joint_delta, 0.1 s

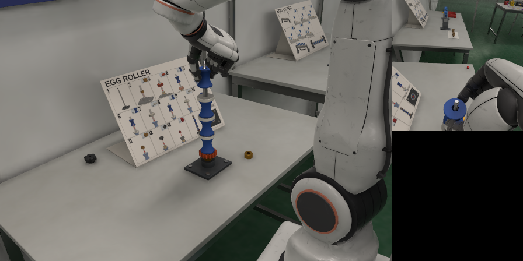R joints 16 -6 113 -69 76 108, 509 -294 309, 41 -22 -89, -47 -88 0, 10, tips 22 46 176, 22 89 177, 10 64 89, -15 61 79, -31 59 72. Torso joints 405. Base. Camera -34 513 617, 52 -73 -44, -82 -57 -5

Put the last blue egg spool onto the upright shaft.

R499505517499482524490t502516495i502484495m500500500r500500500l501499500 B500500500
